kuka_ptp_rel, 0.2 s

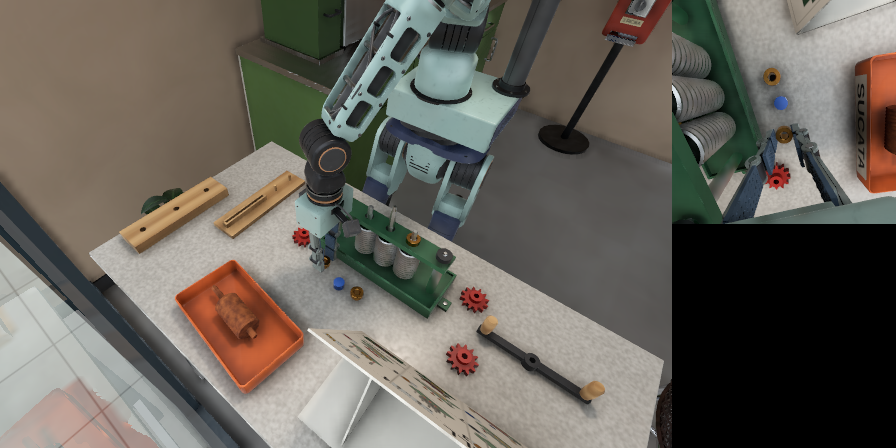R joints -23 47 -28 109 40 33 61, 496 2 57, 1 0 -100, 100 -5 1, 27. Torso joints 437. Base. Camera 857 280 671, -55 -38 -75, -60 80 2

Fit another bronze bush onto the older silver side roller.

PTP_REL {A1 -2.81, A2 -4.74, A3 -3.41, A4 1.23, A5 -3.24, A6 3.73, A7 2.57}
GRIP(0.0)
